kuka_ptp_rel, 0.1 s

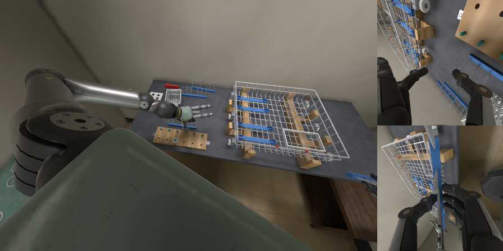R joints 97 98 -97 109 -55 21 -94, 489 -446 289, 46 46 -76, -78 -20 -60, 9, tips 0 -15 145, 23 12 146, 0 12 147, -23 12 147. L joints 42 78 -78 129 -12 -24 55, 485 215 154, 61 -43 -67, -35 61 -71, 49, tips 0 34 145, 23 -101 131, 0 -33 147, -23 -102 129. Torso joints 850. Base. Camera 111 36 733, 45 29 -85, 54 -84 0

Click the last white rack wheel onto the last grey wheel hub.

R: PTP_REL {A1 -0.01, A2 -0.06, A3 -0.01, A4 -0.05, A5 0.01, A6 0.00, A7 0.00}
R: GRIP(0.0)
L: PTP_REL {A1 -2.45, A2 2.64, A3 -1.78, A4 1.21, A5 3.90, A6 -0.44, A7 -12.27}
L: GRIP(49.4)
